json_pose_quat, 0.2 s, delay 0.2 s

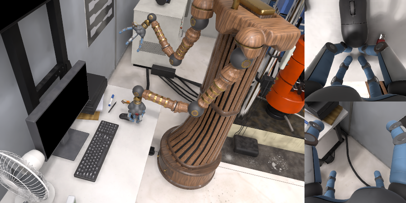R 415 -742 307, 66 -5 -75, -47 -81 -35, 195, tips 0 -110 179, 109 0 179, 0 109 179, -109 0 179. L 564 -82 19, 0 0 -100, 15 -99 0, 30, tips 0 25 179, 24 0 179, 0 -25 179, -25 0 179. Camera 1068 1127 1407, -34 -66 -67, -92 37 10
{"right": {"position": [0.415, -0.742, 0.307], "rotation": [0.085, -0.888, 0.296, -0.343], "gripper": 0.195, "thumb": [0.000, -0.110, 0.179], "index": [0.109, 0.000, 0.179], "middle": [0.000, 0.109, 0.179], "ring": [-0.109, 0.000, 0.179]}, "left": {"position": [0.564, -0.082, 0.019], "rotation": [0.001, -0.997, -0.074, 0.001], "gripper": 0.030, "thumb": [0.000, 0.025, 0.179], "index": [0.024, 0.000, 0.179], "middle": [0.000, -0.025, 0.179], "ring": [-0.025, 0.000, 0.179]}}

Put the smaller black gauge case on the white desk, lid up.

{"right": {"rotation": [0.084, -0.887, 0.295, -0.344]}, "left": {"position": [0.580, -0.093, 0.019], "rotation": [0.000, -0.997, -0.074, 0.000], "gripper": 0.031, "index": [0.024, 0.000, 0.178], "middle": [0.000, -0.025, 0.178], "ring": [-0.025, 0.000, 0.178]}}
